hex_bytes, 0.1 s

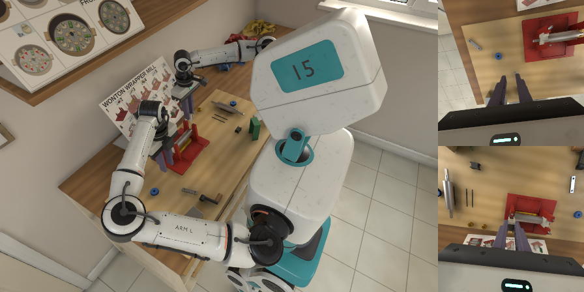R -131 737 795, 0 100 0, -52 0 -85, 18. L -188 724 516, 0 100 0, 52 0 86, 26. Base. Camera 1773, 0 77 64, 100 0 0

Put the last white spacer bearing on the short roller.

8017FF824800800800ED3800800800800800800CB3800800800
